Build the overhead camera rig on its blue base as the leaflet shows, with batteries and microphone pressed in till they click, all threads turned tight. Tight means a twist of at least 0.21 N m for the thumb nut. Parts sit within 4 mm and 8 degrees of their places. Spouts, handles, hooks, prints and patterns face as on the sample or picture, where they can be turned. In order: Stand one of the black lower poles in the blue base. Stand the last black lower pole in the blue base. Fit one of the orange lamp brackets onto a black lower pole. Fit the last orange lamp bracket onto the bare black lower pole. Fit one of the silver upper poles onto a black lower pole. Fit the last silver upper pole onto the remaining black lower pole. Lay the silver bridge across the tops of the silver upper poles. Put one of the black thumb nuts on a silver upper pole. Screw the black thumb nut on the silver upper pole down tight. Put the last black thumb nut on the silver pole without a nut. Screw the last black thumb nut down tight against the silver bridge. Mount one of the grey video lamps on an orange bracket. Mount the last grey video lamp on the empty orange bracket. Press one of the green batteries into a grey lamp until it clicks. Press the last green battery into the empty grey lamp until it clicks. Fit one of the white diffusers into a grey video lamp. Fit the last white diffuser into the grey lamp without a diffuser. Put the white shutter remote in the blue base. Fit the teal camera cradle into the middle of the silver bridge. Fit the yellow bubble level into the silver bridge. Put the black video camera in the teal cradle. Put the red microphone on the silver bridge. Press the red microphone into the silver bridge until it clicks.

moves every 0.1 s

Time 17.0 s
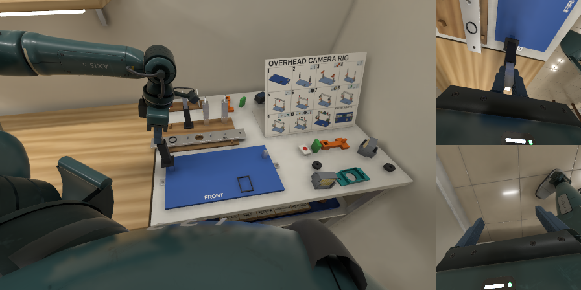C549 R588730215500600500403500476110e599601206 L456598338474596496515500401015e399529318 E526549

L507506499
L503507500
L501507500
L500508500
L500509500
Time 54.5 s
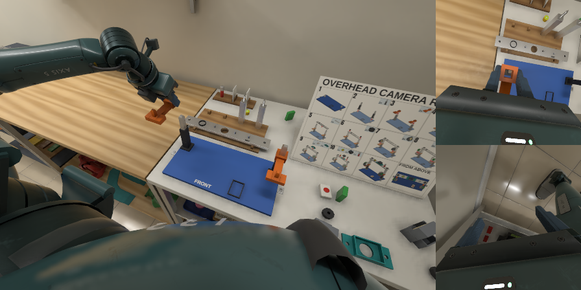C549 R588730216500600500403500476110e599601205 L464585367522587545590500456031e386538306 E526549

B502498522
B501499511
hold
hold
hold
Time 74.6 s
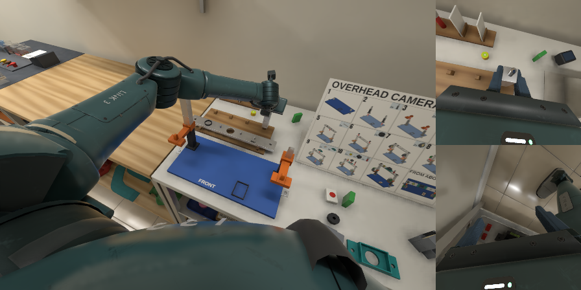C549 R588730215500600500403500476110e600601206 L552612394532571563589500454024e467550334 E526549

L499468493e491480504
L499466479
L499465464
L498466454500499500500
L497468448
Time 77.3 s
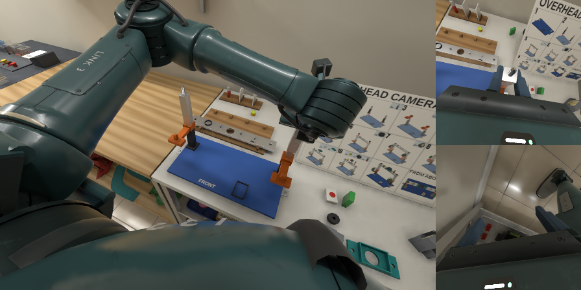C549 R588730216500600500403500476110e600601206 L552578332531571564590500457024e470527333 E526549

L500511500e501501500
L500512500e502504500
L500512500
L500511499
L500509499
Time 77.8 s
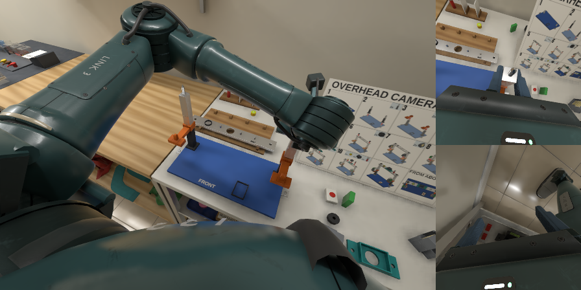C549 R588730216500600500403500476110e600601206 L552585332531571564590500457024e471530333 E526549

L500506500
L500503500
hold
hold
L500501500500500500514
hold
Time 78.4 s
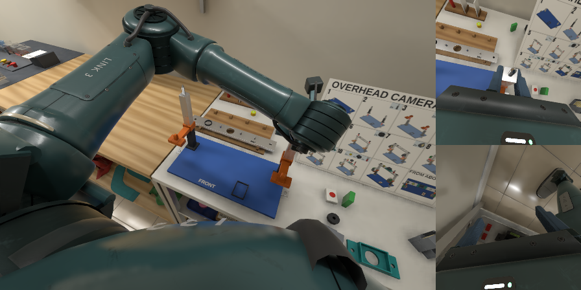C549 R588730216500600500403500476110e600601206 L552586332531570564590500457026e471531333 E526549

hold
hold
L499496497
L496490491
L493485486
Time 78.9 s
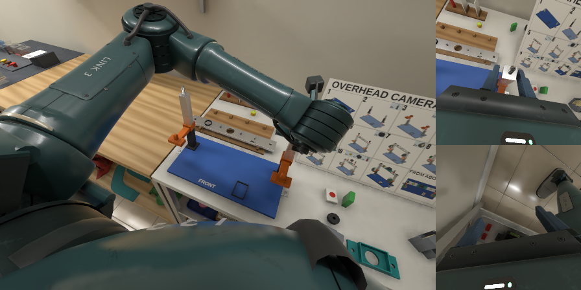C549 R588730216500600500403500476110e600601206 L551585330531571564590500457038e471530333 E526549

L492481484
L491481482500501501500
L490481482500502502500
L483489490500504507500
L474504504499508514500
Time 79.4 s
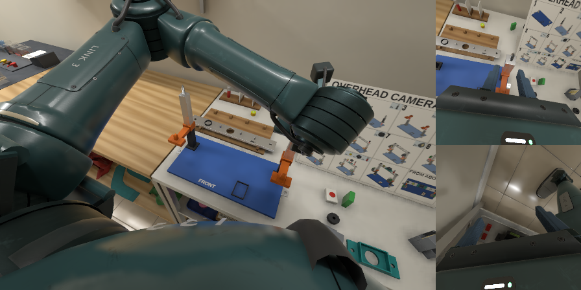C549 R588730216500600500403500476110e600601206 L546576322530571563589502455038e469524333 E526549

L469517516497513519535
L468526523496516522500e465501507
L470528526496518523500e467501505
L474526527495519523500e473502503
L478523528494520522500
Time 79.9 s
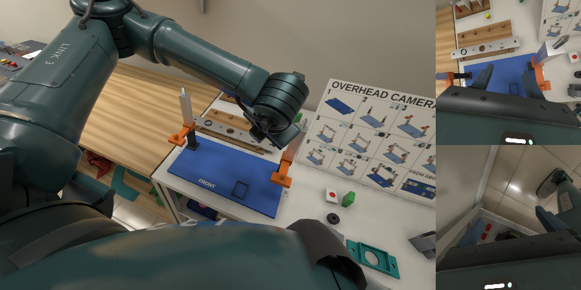C549 R588730216500600500403500476110e600601206 L529588334515585551563532429067e453525336 E526549

L481521529493520521500
L484520531492521520500
L488517533492522519500
L492515534491522519500
L495513536490523518500
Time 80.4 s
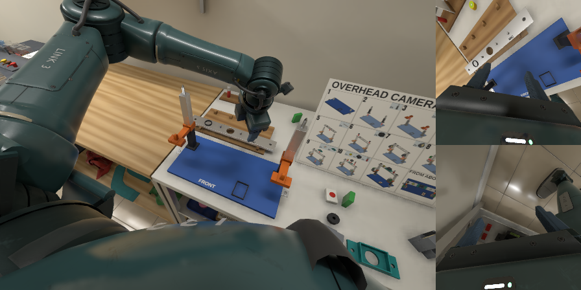C549 R588730216500600500403500476110e600601206 L521598352498594535516535408073e449527336 E526549

L497512538489523516500
L497512539488523515500
L498512540488523514500
L498514541488521512500
L497518535489518510500
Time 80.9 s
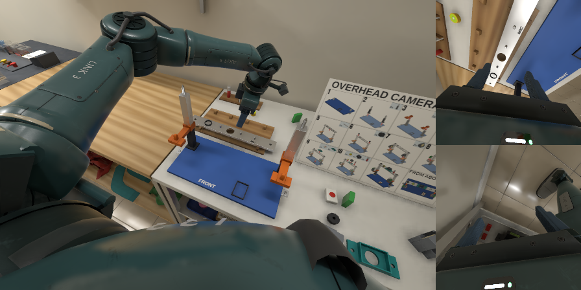C549 R588730216500600500403500476110e600601206 L520605373482597517469511405073e461534336 E526549

L494524524492514507500
L494526514495509504500
L494522507498504502500
L496514503
L499506502
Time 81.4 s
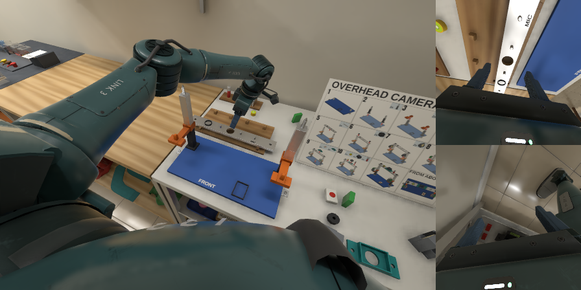C549 R588730216500600500403500476110e600601206 L517617381477597511455500410073e469543335 E526549

hold
hold
L500500499
hold
hold
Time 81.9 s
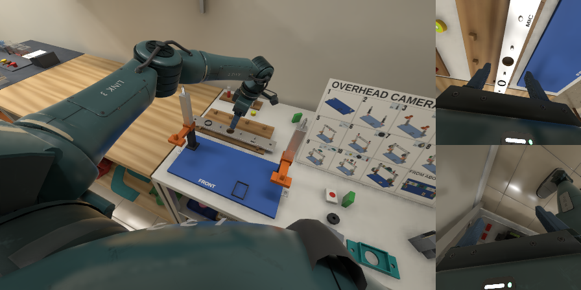C549 R588730216500600500403500476110e600601206 L517617381477597512456500410073e469544335 E526549

hold
L496509501501501500500
L492519502
L491526503
L493528504500500501500
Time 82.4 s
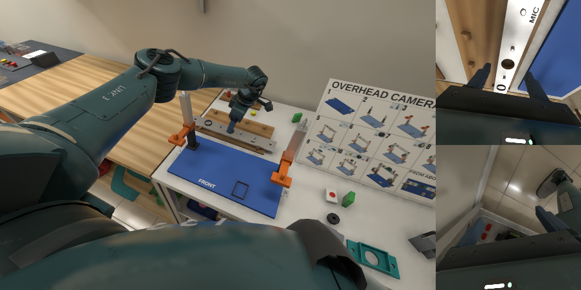C549 R588730216500600500403500476110e600601206 L514626382477596512455501411073e468547335 E526549

L494528504
L494524503
L495517502
L497511502
L499506501
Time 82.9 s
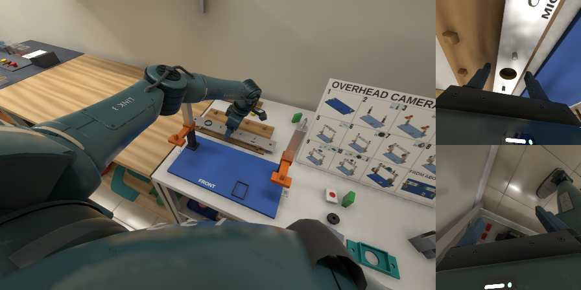C549 R588730216500600500403500476110e600601206 L512636383476596512455500411073e470554333 E526549

hold
hold
L500499500500500500460
L500499500500500500460
L500500500500500500460
L500500500500500500460
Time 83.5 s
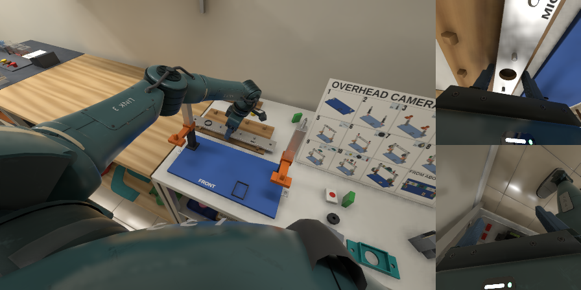C549 R588730216500600500403500476110e600601206 L512636383476596512455500411055e470554333 E526549

L500500500500500500460
L500500500500500500490
L500500500500500500490
L500500500500500500490
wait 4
L500491500
L500481500
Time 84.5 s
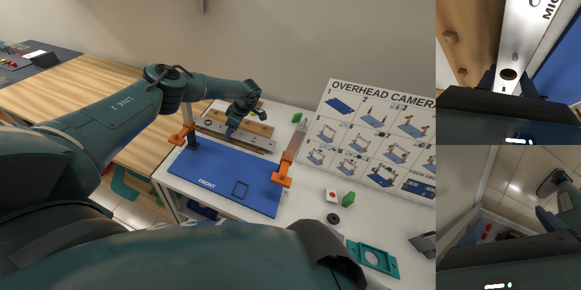C549 R588730215500600500403500476110e599601206 L512635383476596512455500411050e469554333 E526549

L500471500
L501465497
L501458492
L501452486
L501446480e482465503
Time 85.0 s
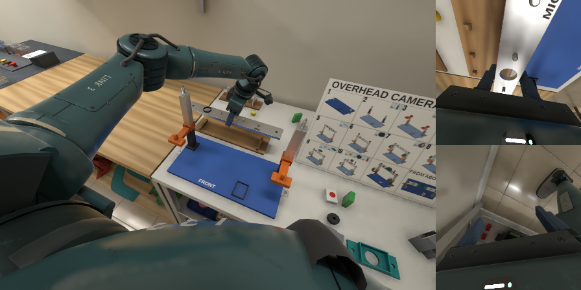C549 R588730215500600500403500476110e600601206 L512616380476596513455501411050e462541336 E526549

L501443477e484464501
L501443475499499499500e484467499
L501444474e486469497
L501444472
L501445469
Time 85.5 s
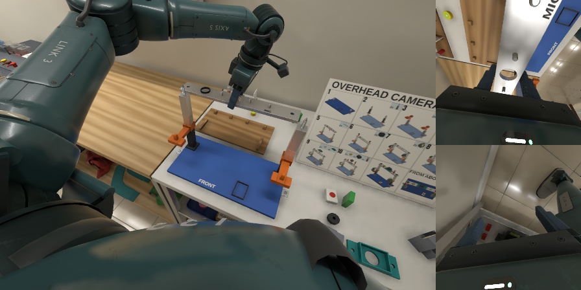C549 R588730215500600500403500476110e599601206 L512583365477597512456500410050e453523335 E526549

L501447466
L501451465500499500500
L501464467
L501480472
L501499484
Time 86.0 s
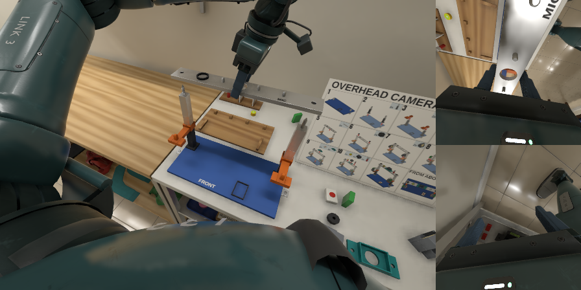C549 R588730216500600500403500476110e600601206 L512565349477597512457501410050e450512332 E526549

L501510494
L501509500
L501503500
hold
hold
hold
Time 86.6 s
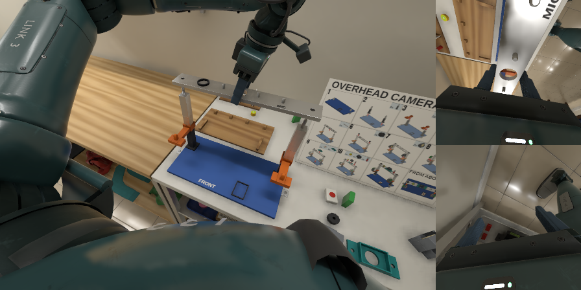C549 R588730215500600500403500476110e600601206 L512568348477597511457500410050e450514333 E526549

L498502501500500501500
L496506501500500502500
L497508501
L499507500
L500508500
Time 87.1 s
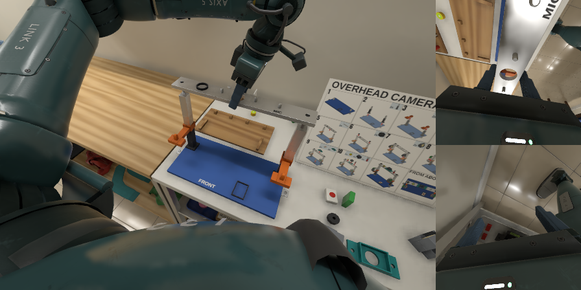C549 R588730215500600500403500476110e600601206 L511572348475596511456499410050e450515333 E526549

L500510500e501502501
L501512499e501503501
L501511499e501504501
L500509500e501503501
L501505501
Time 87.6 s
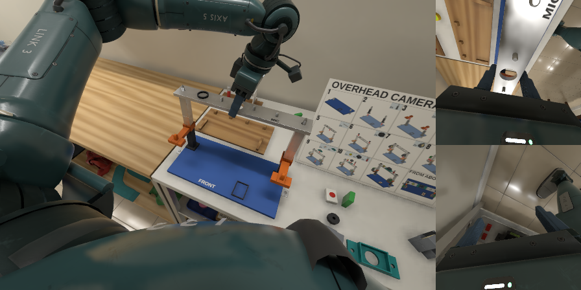C549 R588730215500600500403500476110e599601206 L511579348475596511457499410050e450518334 E526549

hold
L500499500
hold
hold
L500500500500500500514
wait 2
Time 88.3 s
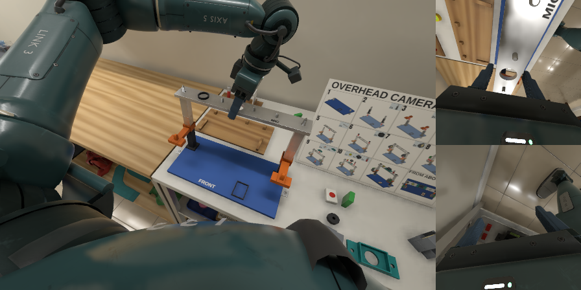C549 R588730216500600500403500476110e599602206 L512579348476596511457500410064e450518334 E526549

hold
L501496499
L503488498
L505480498
L506476497
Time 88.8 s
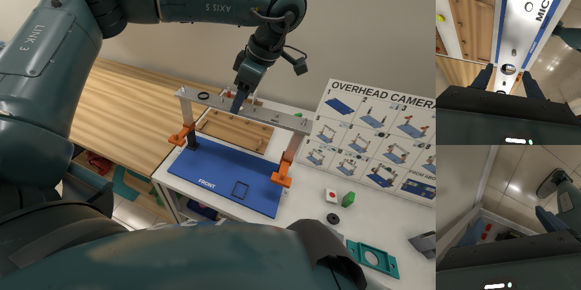C549 R588730216500600500403500476110e599602206 L513573348476596511457500410064e451516333 E526549

L506476497
L507475497
L509476495500499500500e510483492
L514476491500498499500e513478489
L523485482501497497500e518484491
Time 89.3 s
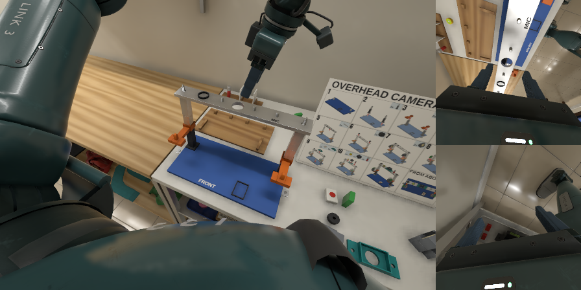C549 R588730216500600500403500476110e600601206 L518560345476596511458500409064e456507330 E526549

L534501473501495495500e524494494
L542511466501493494500
L546508463501492493500
L546503463501491492489
L546501463501490492500
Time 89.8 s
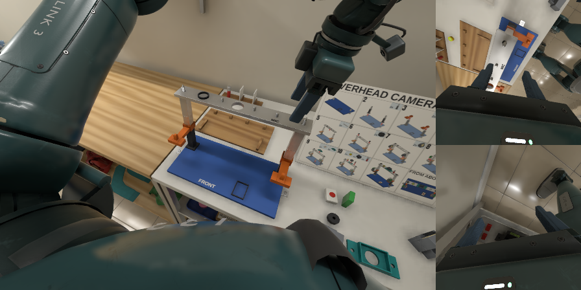C549 R588730216500600500403500476110e600601206 L543562325487599511473507404058e472506325 E526549

L547503463500490491500
L547506463500490491500
L544514465500490491500
L540526468500490491500
L533538473499489491500e522513491
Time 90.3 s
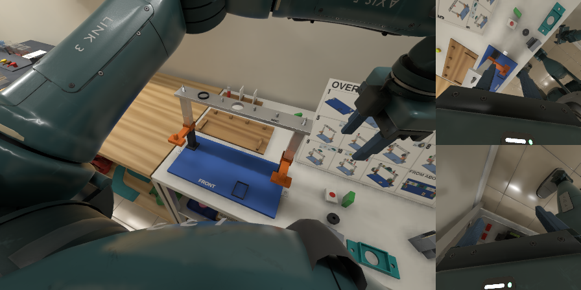C549 R588730216500600500403500476110e600601206 L566571305502600509493509401053e491509317 E526549

L526547480499489490500
L519553485499490491500
L514556489498490491500
L512557491498490491500
L511557491498491492500
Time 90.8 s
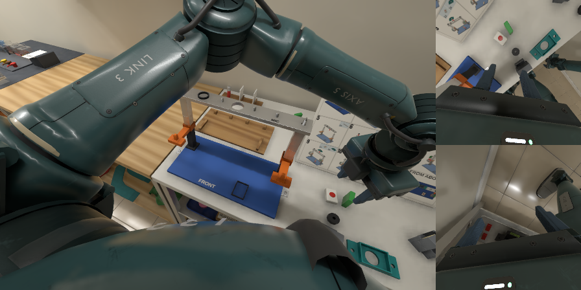C549 R588730216500600500403500476110e600601206 L576601297516598508514506401053e498521317 E526549

L511555491498492493500
L510552493498493494500
L510547495498495495500
L509540498499496496500e506534498
L507530501e503531498
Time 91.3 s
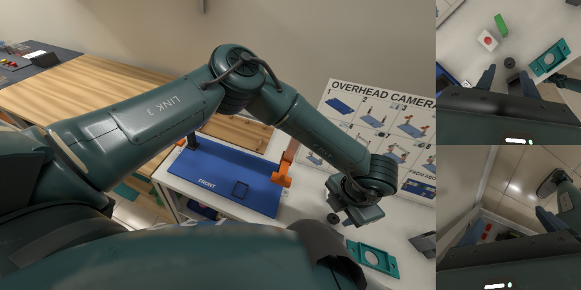C549 R588730216500600500403500476110e600601206 L581626294524597507525500403053e503539315 E526549

L505522502500499499500e501523498
L503513501e500517499
L502506500e499512500
hold
hold
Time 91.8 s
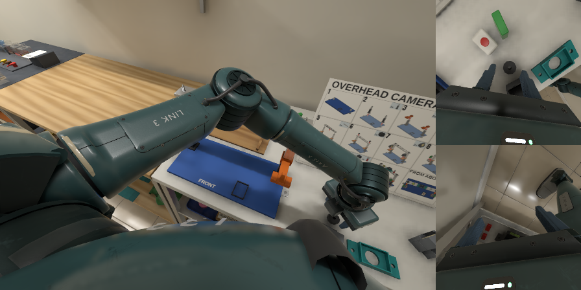C549 R588730216500600500403500476110e600601206 L583631295525597507525500403053e504547314 E526549

hold
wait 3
L501506499
L502512498
L503514498
L503512499e501515496
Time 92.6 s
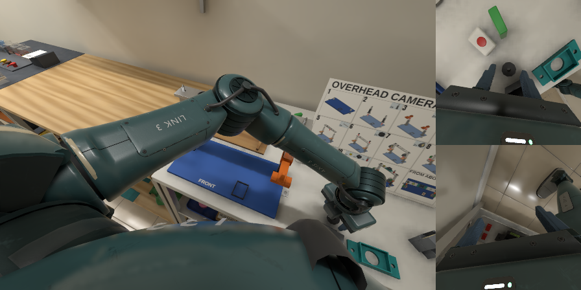C549 R588730216500600500403500476110e600601206 L583634294525597507525500403053e505550313 E526549

L502509501e499515498
L501507501e498512499
L501504501
hold
L500500500
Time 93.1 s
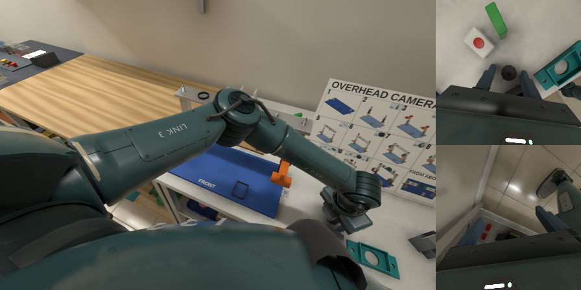C549 R588730216500600500403500476110e599601206 L584638294525597507525500403053e504555312 E526549

L500500499500500500460
L500500500500500500460
L500500500500500500460
L500500500500500500460
L500500500500500500467
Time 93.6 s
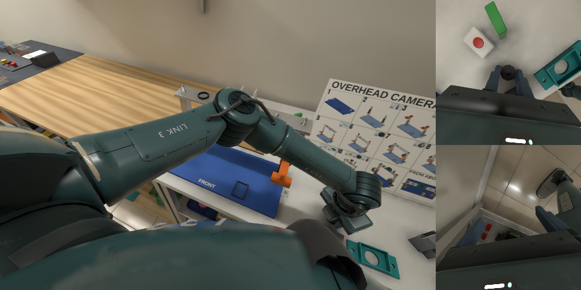C549 R588730216500600500403500476110e600601206 L584638294525597507525500403032e504555312 E526549

hold
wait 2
L500491500
L500481500
L499472501500498501500
L497465501499495501500
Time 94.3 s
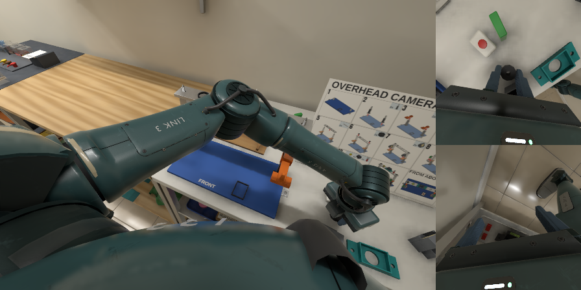C549 R588730216500600500403500476110e600601206 L584631294525597507526500404031e504551314 E526549

L494456503499492501500
L491449506499490501500
L489445507499489501500
L488444507498488502500
L488444507498486502500
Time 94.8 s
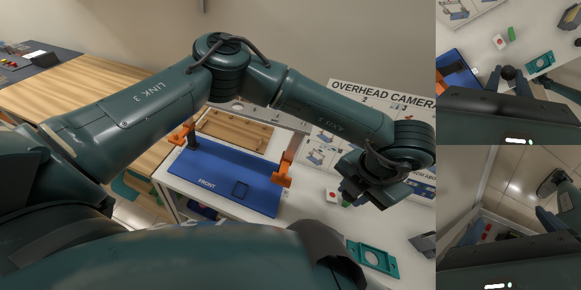C549 R588730216500600500403500476110e600601206 L580606297522597509542499409031e498534319 E526549

L488444508499485502500
L486444509500485502500
L482446511499485502500
L474452516499484501500
L467460522500483501500
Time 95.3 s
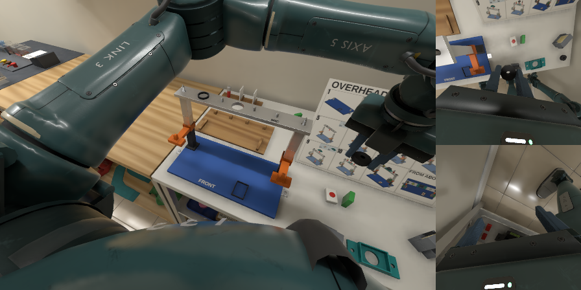C549 R588730216500600500403500476110e599601206 L569574304515598513569499427031e489517322 E526549

L459472527500483501500
L454483530500483501500
L451492532500483501500e455490514
L450498533500482502500
L450500532500482501500
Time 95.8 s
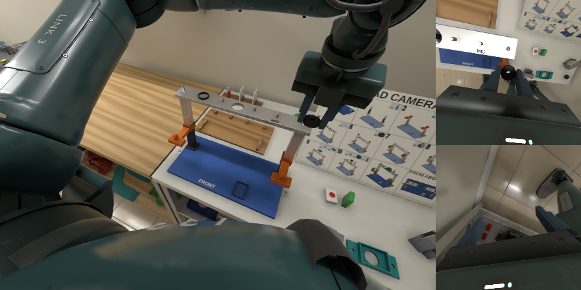C549 R588730216500600500403500476110e599601206 L544565320509598517589500454031e466511330 E526549

L451501532501483501500
L450500532502484501500
L450500532502484501500
L451500532501484500500
L451500532501484500500e456503495
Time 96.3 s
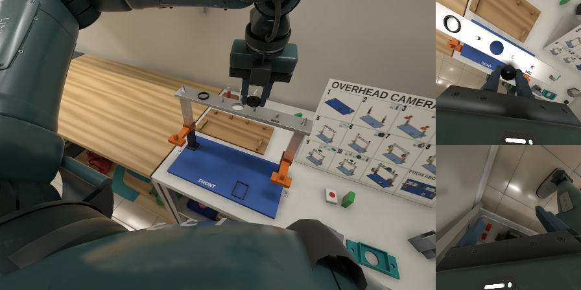C549 R588730216500600500403500476110e599602206 L517565338503598521599501484031e440513332 E526549

L450500532502485500500
L451500532502486500500
L451500533502488500500
L451499532502488500500
L456497528502490500500
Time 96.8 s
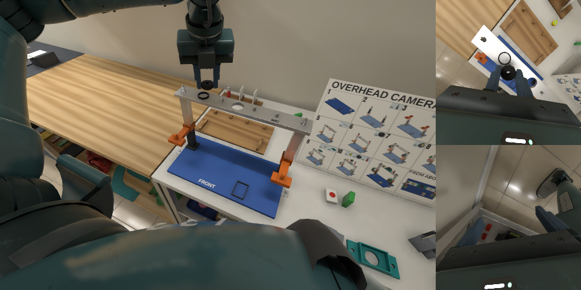C549 R588730216500600500403500476110e599601206 L490564356498597524600500510031e417518327 E526549

L463497524501492500500
L477503516501495500500
L489508508
L496506502
L499502500500499500500
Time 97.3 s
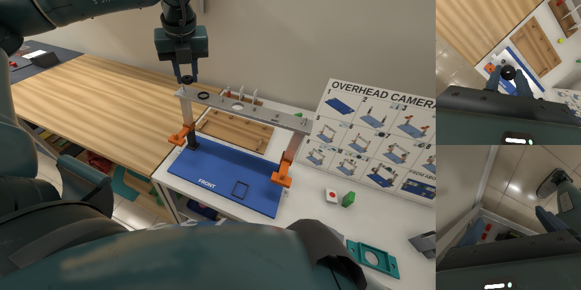C549 R588730216500600500403500476110e599601206 L478566364496597526598500518031e410521324 E526549

hold
hold
hold
L494501504501500501500
L489503508502500502500e494499496
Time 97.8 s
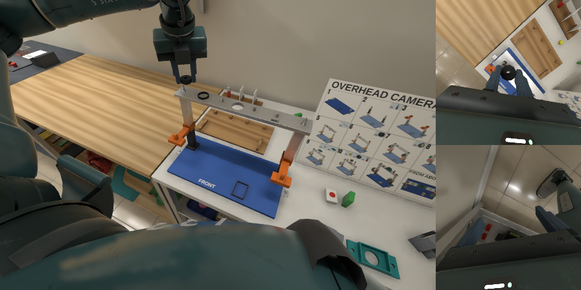C549 R588730216500600500403500476110e599601206 L476566365494596526598501518031e409522324 E526549

L490505508502500501500
L494505505
L497506502
L499507501
L500509500
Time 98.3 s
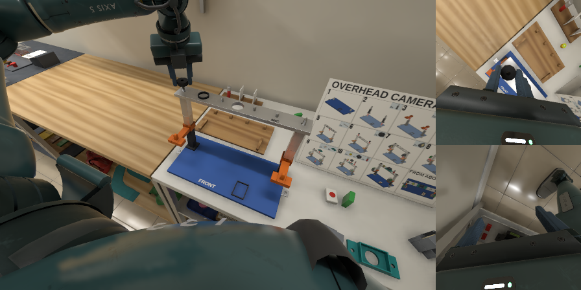C549 R588730216500600500403500476110e600601206 L474570367494596528598501518031e407522323 E526549

L500510499
L500509500
L500506500
L500503500
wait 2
L500500500
hold
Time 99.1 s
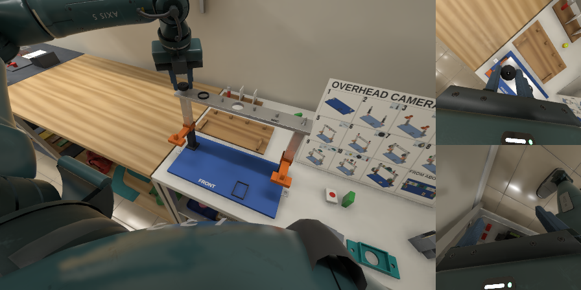C549 R588730216500600500403500476110e600601206 L474572367494596528598501518031e407523323 E526549

hold
hold
L500500500500500500510
hold
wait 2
L500501500499500500500
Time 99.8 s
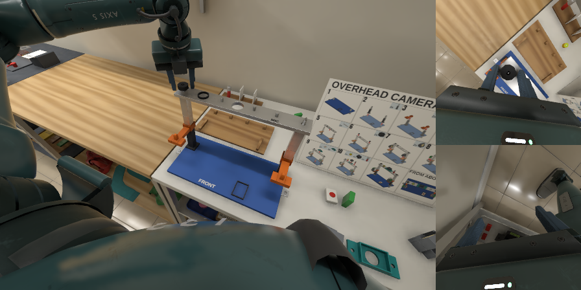C549 R588730216500600500403500476110e600601206 L474572367494596528598501518041e407524323 E526549

L500502500494500499500
L500502500490500498500
L501502499486500497500
L501501499486500497500
L500500499489500498500
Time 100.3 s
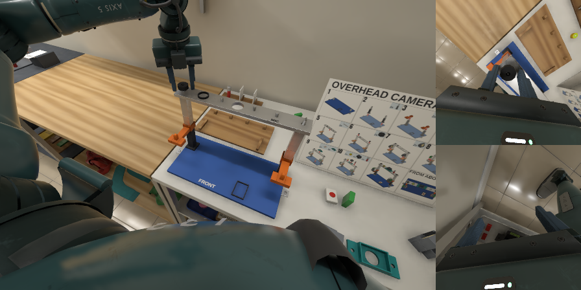C549 R588730216500600500403500476110e600601206 L474573367498600509598501518041e410524325 E526549

L500500500493500499500
L500500500
hold
L500500500500500500460
L500500500
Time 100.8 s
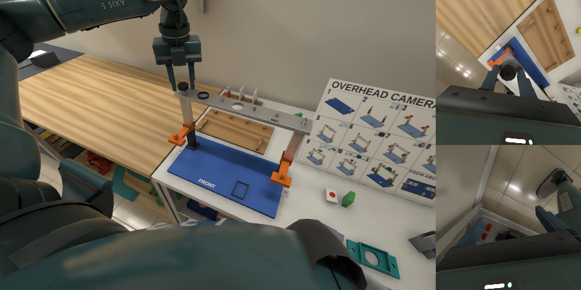C549 R588730216500600500403500476110e600601206 L474573367498600503598501518041e411524325 E526549

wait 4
L500501500
hold
hold
L500501500500523500500
L500501500499546501500
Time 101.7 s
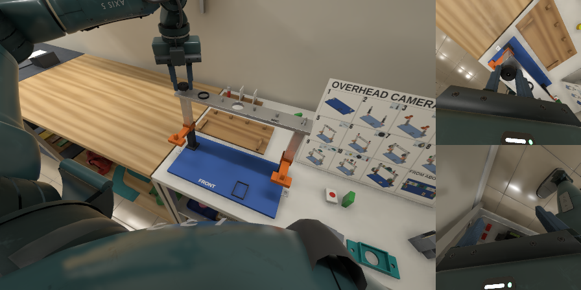C549 R588730216500600500403500476110e600601206 L474573367499600503600501505031e410525325 E526549

L500501500499554501500e500501500
L500501500499555502500
L499501500499555502500
L499501500499555502500
L499501500500555502500e500500500
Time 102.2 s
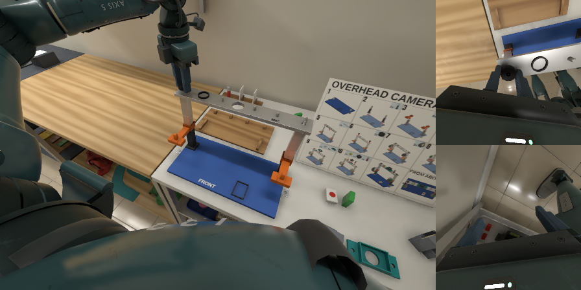C549 R588730216500600500403500476110e600601206 L474573367499600502555502417031e410526326 E526549

L499501500500555502500
L499501501500555502500
L499501501500554502500
L499501501500554502500
L500501501500555502500e500499500
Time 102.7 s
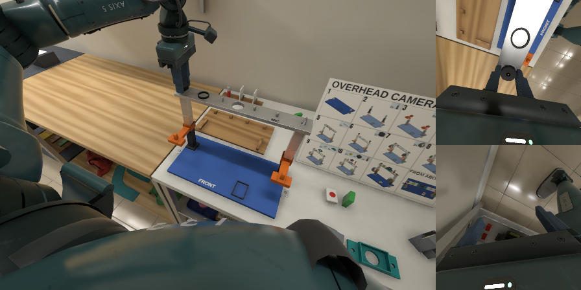C549 R588730216500600500403500476110e600601206 L474573367499600502456501410031e410527326 E526549

L500501500500555502500
L500501500500555501500
L499501500500555501500
L499501501500555502500
L500501501500555502500e502499501
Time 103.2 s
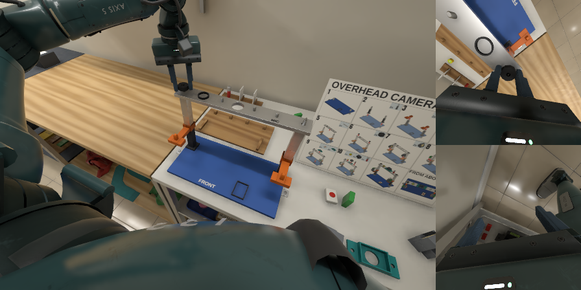C549 R588730216500600500403500476110e599601206 L474574367500600503400500492031e410528326 E526549

L500501500499555502500
L499501500500555503500
L499501500500551503510
L499501501500531502500
L499501501500511502500
